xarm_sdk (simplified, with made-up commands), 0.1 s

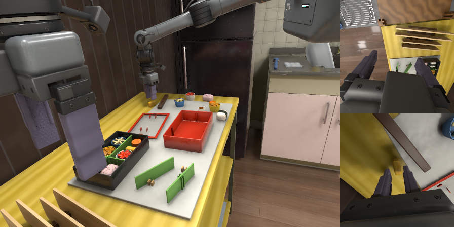R 609 -396 908, 0 0 -100, -86 51 0, 30. L 420 420 1151, 0 0 -100, 90 -43 0, 94. Base. Camera 244 593 1279, 24 -88 -41, -97 -23 -8
right.set_servo_cartesian([609.0, -396.5, 907.6, 179.8, -0.2, -120.8])
right.set_gripper_position(270)
left.set_servo_cartesian([419.8, 419.5, 1150.8, -179.9, -0.2, 64.7])
left.set_gripper_position(850)
base.move(0.0, 0.0, 0.0)

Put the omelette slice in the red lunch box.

right.set_servo_cartesian([609.8, -397.2, 885.7, 179.9, -0.2, -120.8])
left.set_servo_cartesian([419.7, 419.6, 1150.8, -179.9, -0.1, 64.7])
